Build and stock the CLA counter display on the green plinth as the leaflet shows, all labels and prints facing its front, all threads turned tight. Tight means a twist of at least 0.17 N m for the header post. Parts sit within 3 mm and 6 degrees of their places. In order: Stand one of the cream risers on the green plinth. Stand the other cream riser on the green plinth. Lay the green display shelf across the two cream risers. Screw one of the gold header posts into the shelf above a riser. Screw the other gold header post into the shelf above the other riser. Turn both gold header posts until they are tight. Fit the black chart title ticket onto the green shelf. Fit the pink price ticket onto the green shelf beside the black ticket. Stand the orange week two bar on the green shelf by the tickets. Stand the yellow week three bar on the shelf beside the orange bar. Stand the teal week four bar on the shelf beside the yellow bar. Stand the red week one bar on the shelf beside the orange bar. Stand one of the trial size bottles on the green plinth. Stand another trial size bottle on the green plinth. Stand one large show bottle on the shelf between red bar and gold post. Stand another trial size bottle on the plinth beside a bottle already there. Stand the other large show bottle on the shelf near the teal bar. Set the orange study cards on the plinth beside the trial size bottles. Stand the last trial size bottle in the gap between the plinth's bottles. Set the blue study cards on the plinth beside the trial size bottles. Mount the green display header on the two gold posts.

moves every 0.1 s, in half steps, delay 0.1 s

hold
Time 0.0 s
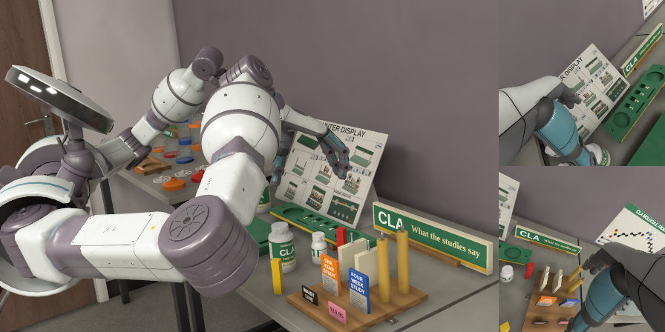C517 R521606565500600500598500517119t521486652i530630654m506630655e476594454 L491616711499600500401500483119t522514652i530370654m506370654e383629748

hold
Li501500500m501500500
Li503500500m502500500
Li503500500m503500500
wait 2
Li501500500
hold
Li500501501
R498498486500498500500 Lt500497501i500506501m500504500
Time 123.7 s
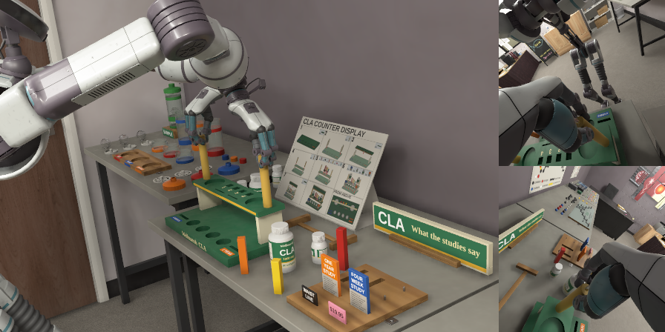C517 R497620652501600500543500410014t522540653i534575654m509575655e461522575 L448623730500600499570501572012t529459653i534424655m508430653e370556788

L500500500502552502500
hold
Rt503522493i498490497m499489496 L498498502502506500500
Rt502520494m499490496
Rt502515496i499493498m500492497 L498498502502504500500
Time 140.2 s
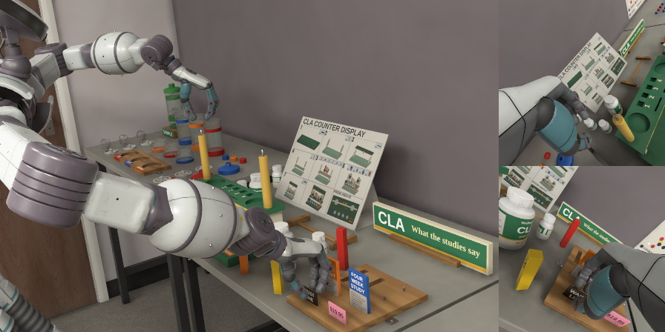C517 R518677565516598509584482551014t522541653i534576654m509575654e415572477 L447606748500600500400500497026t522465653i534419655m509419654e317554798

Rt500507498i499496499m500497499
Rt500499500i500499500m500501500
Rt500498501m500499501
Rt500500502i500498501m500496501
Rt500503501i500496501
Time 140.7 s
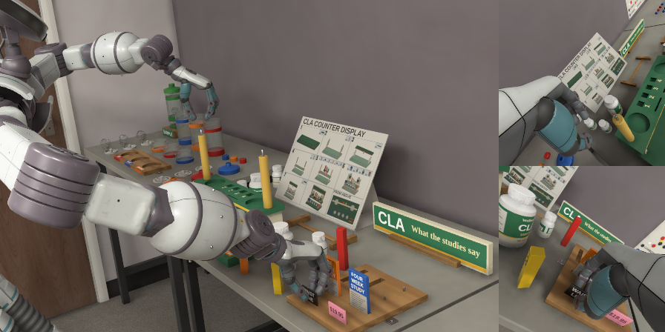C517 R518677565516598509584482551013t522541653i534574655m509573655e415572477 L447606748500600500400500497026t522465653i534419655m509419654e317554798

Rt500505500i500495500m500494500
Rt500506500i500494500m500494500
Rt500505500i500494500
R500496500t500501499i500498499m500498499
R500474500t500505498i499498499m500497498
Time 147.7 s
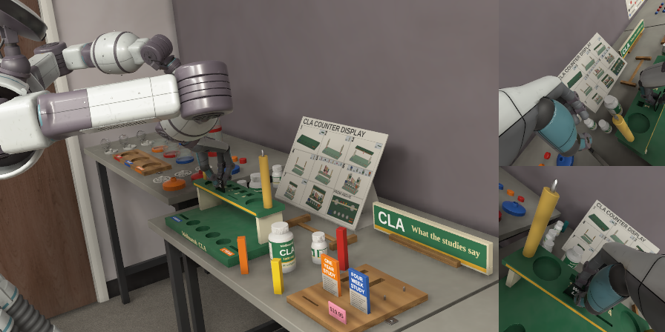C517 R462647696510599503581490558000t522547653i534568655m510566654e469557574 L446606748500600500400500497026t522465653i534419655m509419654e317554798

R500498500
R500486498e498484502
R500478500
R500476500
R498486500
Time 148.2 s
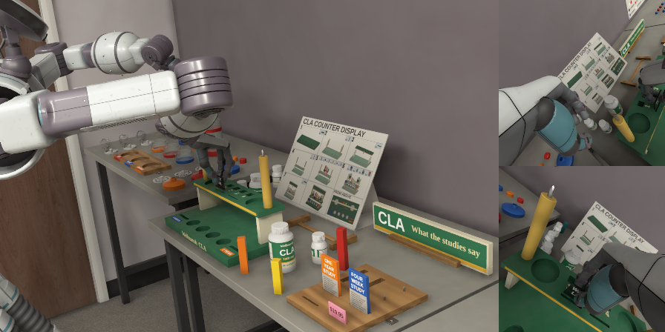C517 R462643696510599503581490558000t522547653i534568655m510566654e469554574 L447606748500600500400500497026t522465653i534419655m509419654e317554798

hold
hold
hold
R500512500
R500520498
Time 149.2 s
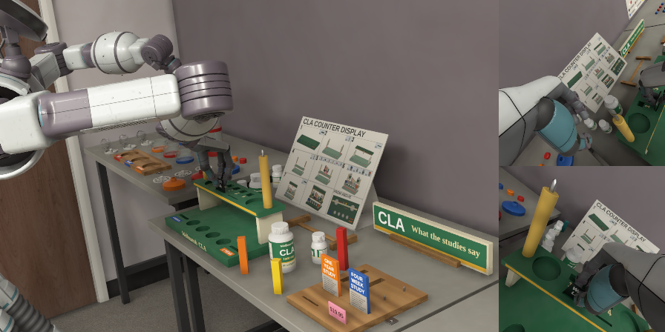C517 R462647695510599503581490558000t522547653i534568655m510566654e469557574 L447606748500600500400500497026t522465653i534419655m509419654e317554798

hold
hold
hold
R500498500t501512496m499495498e500488504
R500486500
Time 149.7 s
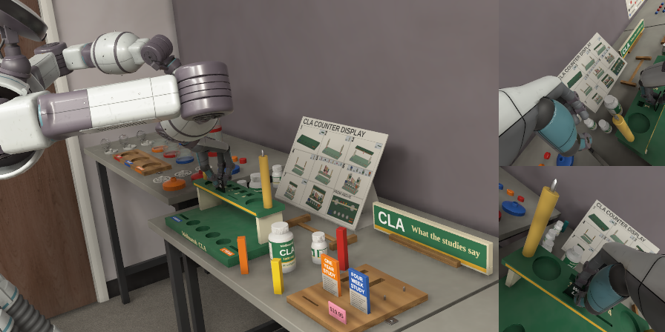C517 R462647695510599503581490558000t522547653i534568655m510566654e469557574 L447606748500600500400500497026t522465653i534419655m509419654e317554798

R500478500
R500476500
hold
R500496500
hold
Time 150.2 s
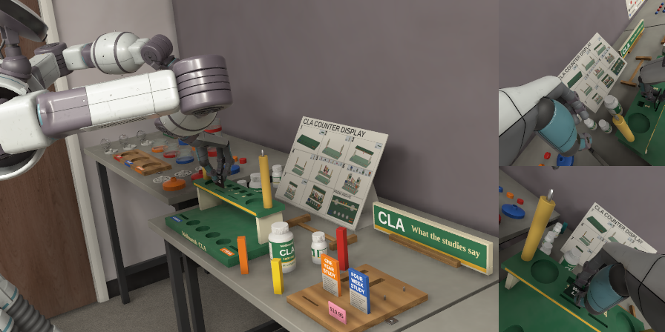C517 R462643695510599503581490558000t522547653i534568655m509566654e469554573 L447606748500600500400500497026t522465653i534419655m509419654e317554798

hold
R500508500498500502500
R500516500498502504500
R500518500
R500514500
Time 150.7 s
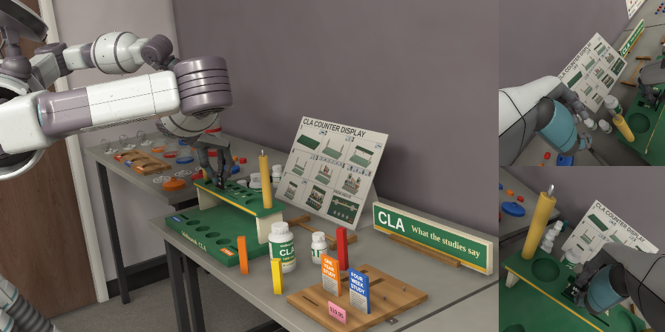C517 R462645695508600502582492557000t522547653i534568655m509566654e469556574 L447606748500600500400500497026t522465653i534419655m509419654e317554798

R500508500
hold
hold
Rt502511496i498495498
hold
hold
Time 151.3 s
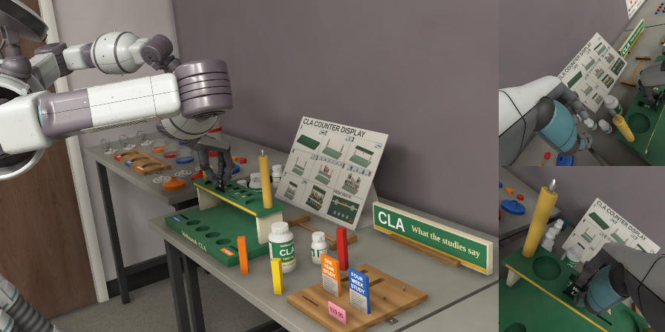C517 R462646695508600502582492557000t522547653i534568655m509566654e469556574 L447606748500600500400500497026t522465653i534419655m509419654e317554798

R500502502
R500508502
R500510500
R500508498
hold
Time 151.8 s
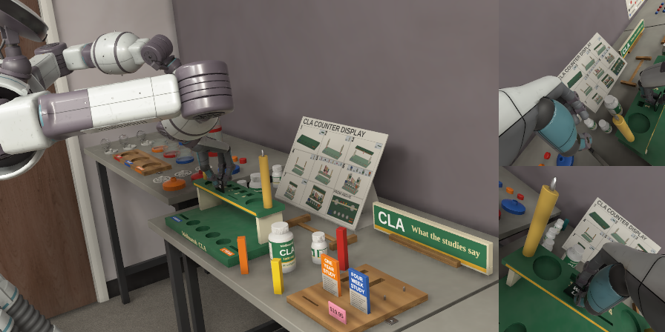C517 R462648695508600502582492557000t522547653i533568654m509566654e470557574 L447606748500600500400500497026t522465653i534419655m509419654e317554798

R500502500
hold
hold
R500506500e500498504
R500512500e500502504
R500510500
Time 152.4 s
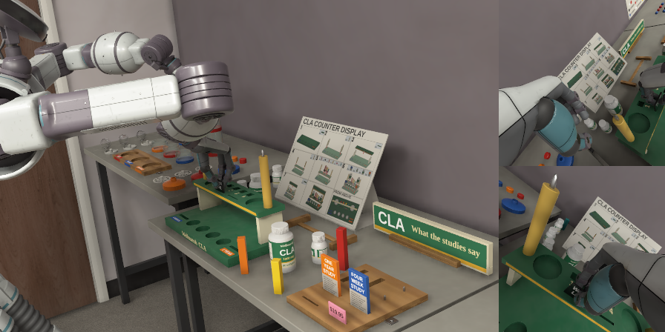C517 R462649695508600502582492557000t522547653i533568654m509566654e469558575 L447606748500600500400500497026t522465653i534419655m509419654e317554798

hold
hold
hold
R500502500t501508498i500496499m499496499
Rt500503499i500499499m500499499
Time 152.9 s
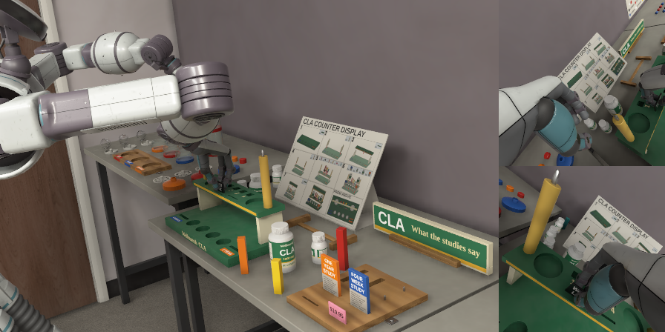C517 R462649695508600502582492557000t522547653i533568655m509566654e469558575 L447606748500600500400500497026t522465653i534419655m509419654e317554798

Rt500499500i499500500m500501500
Ri499501500
R500500500t500499500i500501500m500501500
R500498500t500499500i500501500m500501500
R500496500t500497500i500503500m500503500
R500492502t500494500i500506500m500507500
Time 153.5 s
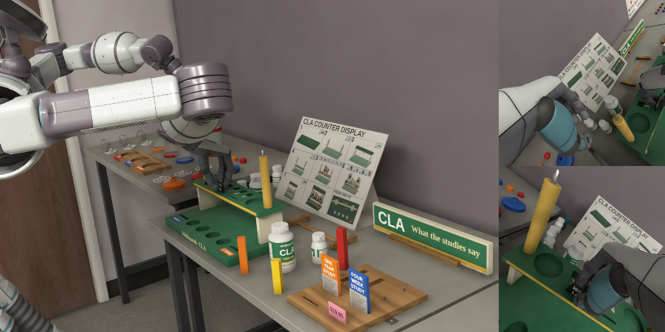C517 R462649695508600502582492557004t522545653i533570655m509568655e469558575 L447606748500600500400500497026t522465653i534419655m509419654e317554798

R500474500t500495500m500507500
R500450500t500498500e497466492
R502420496e494444483
R505398491e489428476
R511388477e485426456
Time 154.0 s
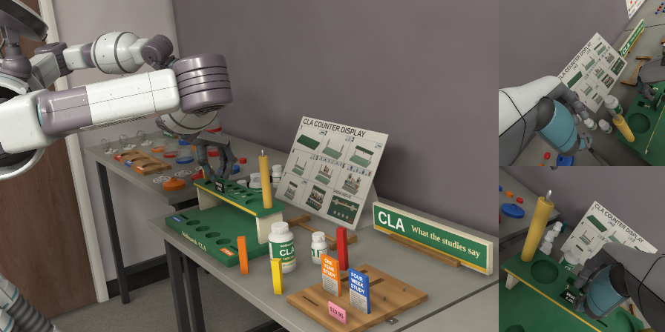C517 R462637695508600502582492557015t522540653i533576655m509576655e468548572 L447606748500600500400500497026t522465653i534419655m509419654e317554798

R517390462500500500500e481432439
R528404441e478446421
R533416428500500500500e476454402
R541432412502502498500e469470389
R544448405e466486385
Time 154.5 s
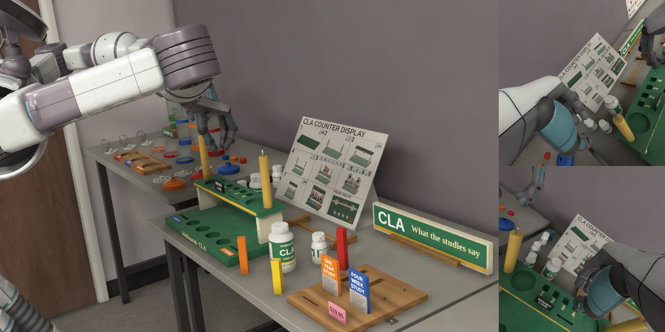C517 R468612682509600503582491557015t522540653i533576655m509576655e462535550 L447606748500600500400500497026t522465653i534419655m509419654e317554798

R549462397e460498380
R547478395500502500500e458508382
R550490391e454518385
R552488394502502498500e446516384
R550504391e445528392
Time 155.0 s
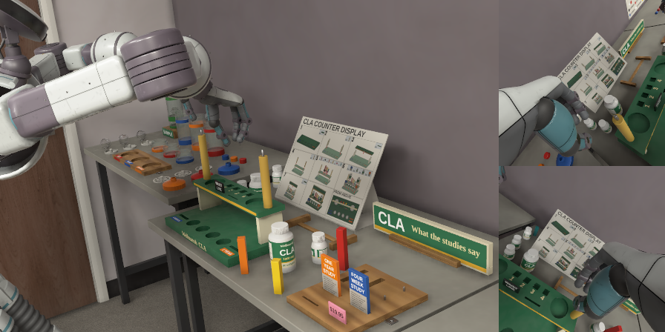C517 R480604655510599504582489556015t522540653i533576655m509576655e451537520 L447606748500600500400500497026t522465653i534419655m509419654e317554798

R548508393e442534396
R550514393500502498500e441536406
R550520393e439540410
R549522395500502498500e438538418
R549526395e437538426
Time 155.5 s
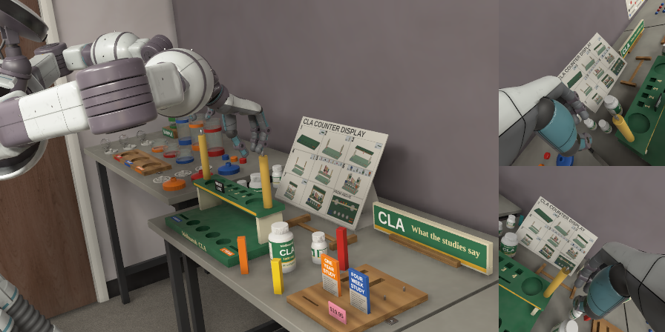C517 R492607627511599505583488555015t522540653i533576655m509576655e435546496 L447606748500600500400500497026t522465653i534419655m509419654e317554798

R549532395502502498500e436538432
R547536397e437538438
R547538399e440536444
R547540399500502498500e445532453
R547546399502502498500
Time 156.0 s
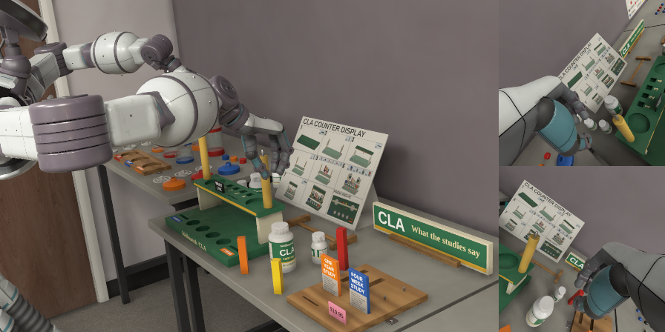C517 R504616601512599506583486554015t522540653i533576655m509576655e420556481 L447606748500600500400500497026t522465653i534419655m509419654e317554798

R547546401
R544550403
R544556405500502498500
R544560407
R544562409500502498500e476514485
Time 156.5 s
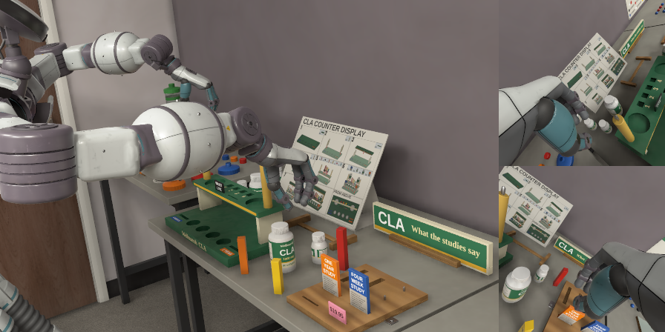C517 R516629575513599507583485553015t522540653i533576655m509576655e409563473 L447606748500600500400500497026t522465653i534419655m509419654e317554798

R541566410502502498500e483508490
R539570414
R536580418500502498500
R533586426
R530592435500500498500
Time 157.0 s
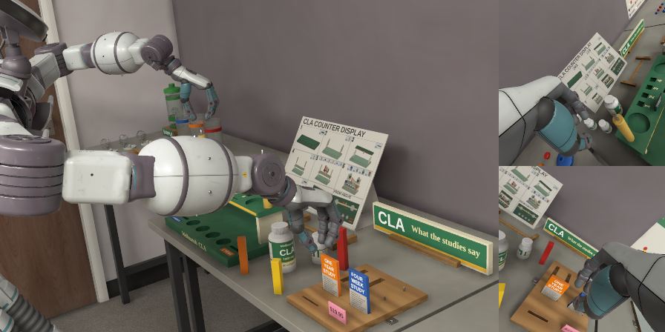C517 R526647553514599508584483552015t522540653i533576655m509576655e407566472 L447606748500600500400500497026t522465653i534419655m509419654e317554798

R525594447500500498500
R516584466
R508566483500502498500
R503536494
R500514498
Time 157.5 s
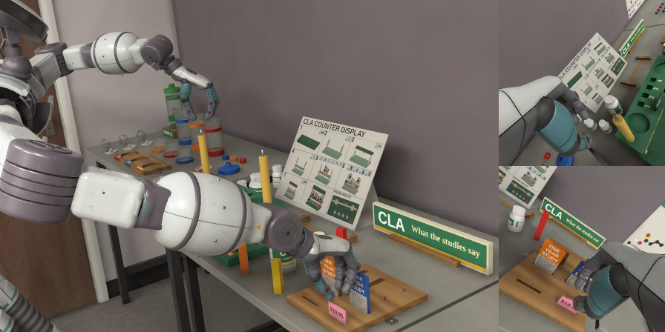C517 R531668543515598509584482551015t522540653i533576655m509576655e412569475 L447606748500600500400500497026t522465653i534419655m509419654e317554798

hold
hold
R500518500
R500536502
R500544502
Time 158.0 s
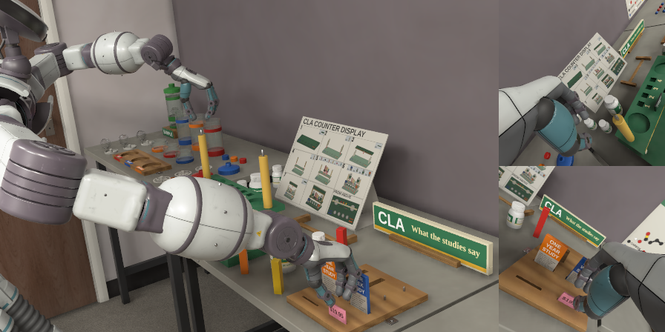C517 R531671543516598509584482551015t522540653i533576655m509576655e413570476 L446606748500600500400500497026t522465653i534419655m509419654e317554798

R500534500
R498520498
hold
R500500500
hold
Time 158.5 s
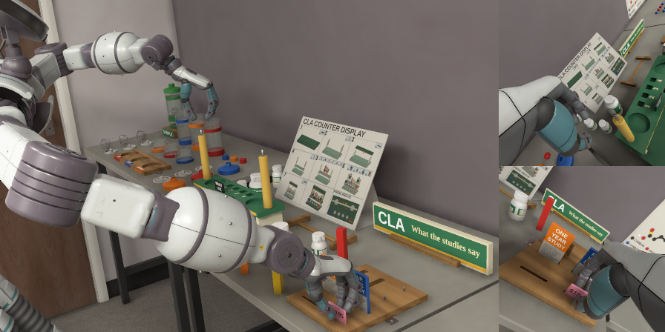C517 R531677543516598509584482551015t522540653i533576655m509576655e415571477 L447606748500600500400500497026t522465653i534419655m509419654e317554798

Ri500498500m500498500
Rt499504501i500495500m500495500
Ri500495500m500495500
Rt500504500i500494500m500495500
Rt500506500i500494500m500495500
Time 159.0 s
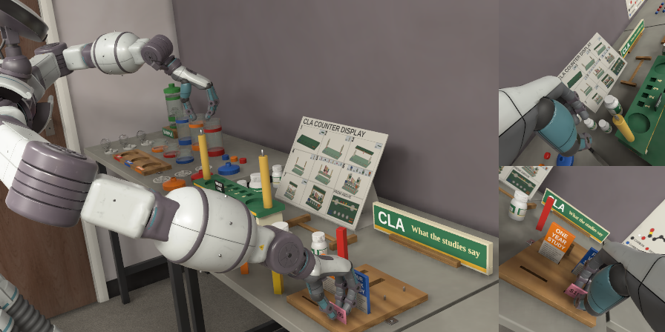C517 R531677543516598509584482551006t521544654i533570655m509570655e415571477 L447606748500600500400500497026t522465653i534419655m509419654e317554798

Rt500506500i500494500m500494500
R500496500t500501500i500497500m500498500
R500476500t501505498i499497499m499498499
R500450502t501510496i499496498m499497497
R494420513t501513495i499495497m499495497
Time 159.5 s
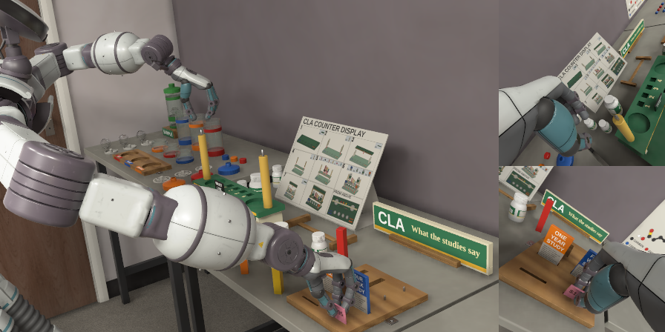C517 R531672544516598509584482551000t521546654i533567655m509567655e413570476 L447606748500600500400500497026t522465653i534419655m509419654e317554798

R486406529
R478402548t501512496i499494498m500494498
R472408561
R469416573500498502500
R468422577
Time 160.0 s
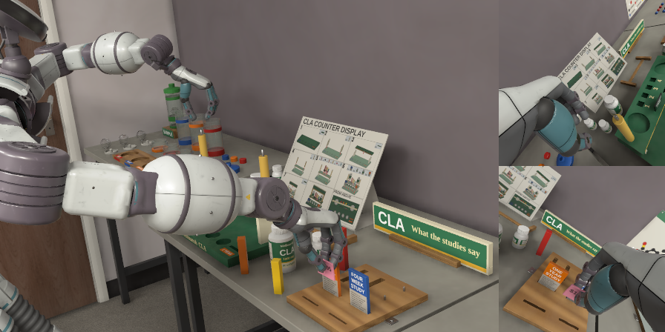C517 R525649556516598509584482551000t521547653i534566655m509567655e407568472 L447606748500600500400500497026t522465653i534419655m509419654e317554798

R466426582500500502500e509484505
R463430584e517480510
R461434588500500502500
R459440588
R460442592
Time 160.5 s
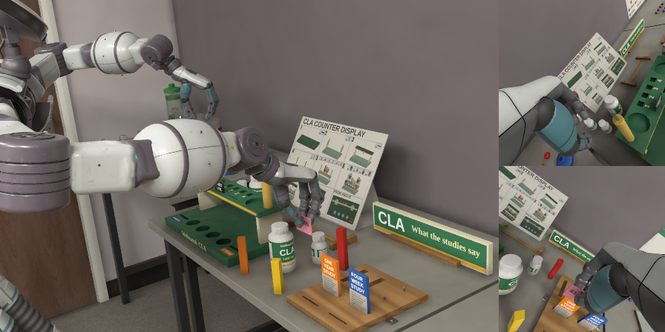C517 R515631578515599508584483551000t521547653i534566655m509567655e410564474 L447606748500600500400500497026t522465653i534419655m509419654e317554798

R460442592
R458448596498500502500e545474530
R458450596e552468539
R458452598e553468541
R458458598500498502500e555472545
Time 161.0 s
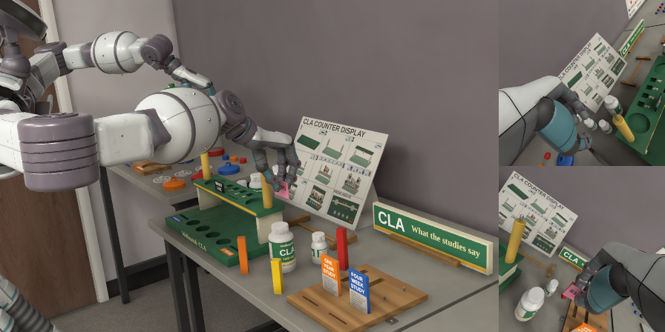C517 R505618602514599507584484551000t521547653i534566655m509567655e422557482 L447606748500600500400500497026t522465653i534419655m509419654e317554798

R457460600e558470552
R457460601e561464560
R455468601500500502500e564466568
R453474603e564466572
R453480605500500502500e565466581
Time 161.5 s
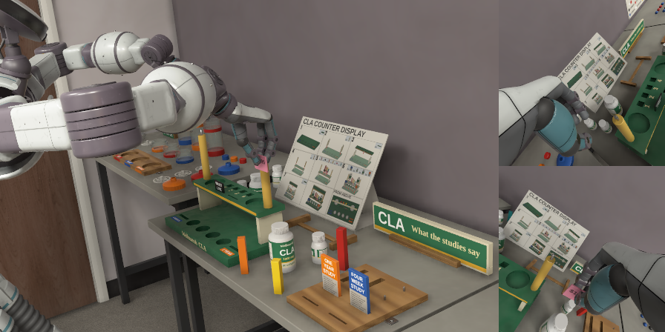C517 R494609628513599507584485552000t521547653i534566655m509567655e437549498 L447606748499600500400499497026t522465653i534419655m509419654e317554798

R453484605e564470587
R453494605e563476594
R455500605e560480598
R455510605500500500500e559484608
R455528601e555494610 Le500504500
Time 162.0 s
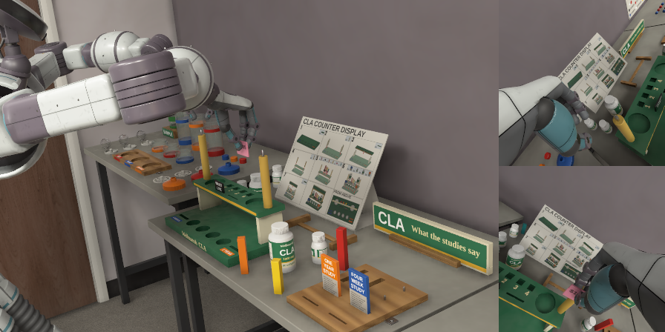C517 R482607655512599507585486551000t521547653i534566655m509567655e453543522 L447606748500600500400500497026t522465653i534419655m509419654e317553798

R458548596500500502500e551512609
R463552588e542514602
R467586568
R475594553
R484604534500500500500t502512497m499494497e524562553
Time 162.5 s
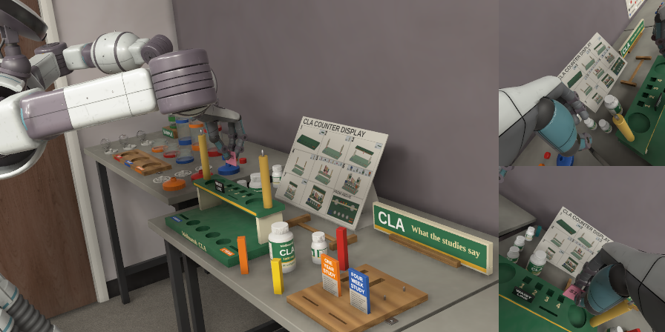C517 R473624676512599506585487551000t521547653i534566655m509567655e464550546 L447606748500600500400500497026t522465653i534419655m509419654e317554798

R492602519e516558536
R497584508e510550519
R498560502e505540509
R498534498
hold
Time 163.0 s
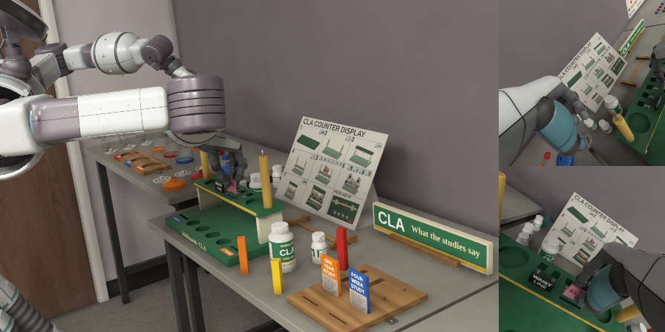C517 R472643678512599506585487552000t522547653i534566655m509567654e467561552 L447606748500600500400500497026t522465653i534419655m509419654e317554798

hold
hold
R500508502500500502500
R502516502500500504500
R502516502500500504500
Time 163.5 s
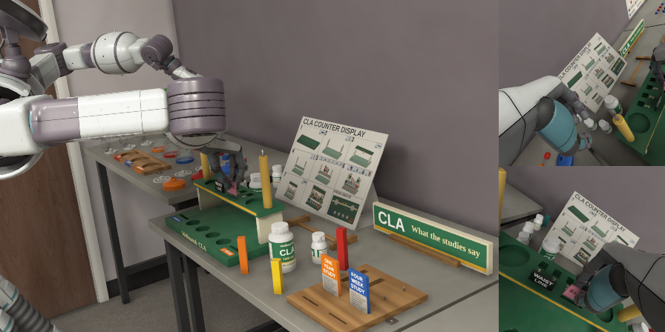C517 R472645678511599506585488552000t522547653i534566655m509567654e467562552 L447606748500600500400500497026t522465653i534419655m509419654e317554798

R500512500
R500510500
R500510500
R500506500
hold
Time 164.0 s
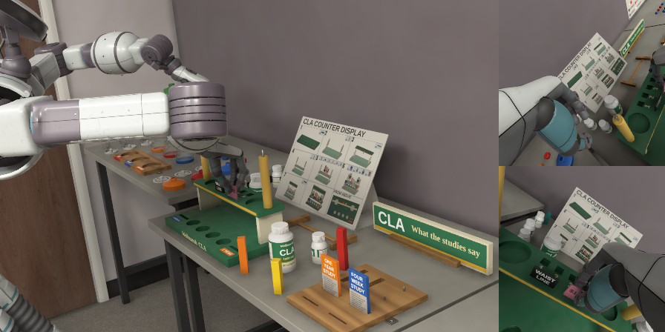C517 R472647678510599505585489552000t521547653i534566655m509567654e467564552 L447606748500600500400500497026t522465653i534419655m509419654e317554798

hold
hold
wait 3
R498500502
hold
hold
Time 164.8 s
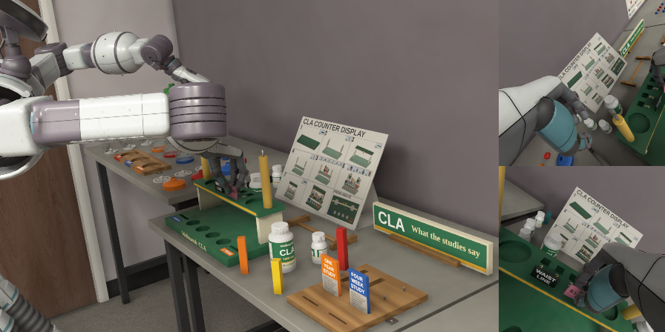C517 R472647678510599505585489551000t521547653i534566655m509567654e467564552 L447606748500600500400500497026t522465653i534419655m509419654e317554798

R500500500
R500502500
R500506500
R502512500
hold
hold
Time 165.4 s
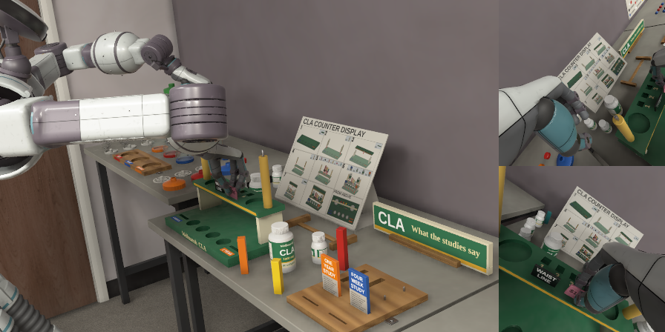C517 R472649678510599505585489552000t522547654i534566655m509567654e467565552 L447606748500600500400500497026t522465653i534419655m509419654e317554798

hold
hold
R500502500t501506498i499497499m500497499
Rt500499500i500499500m500499500
Ri500501500m500501500
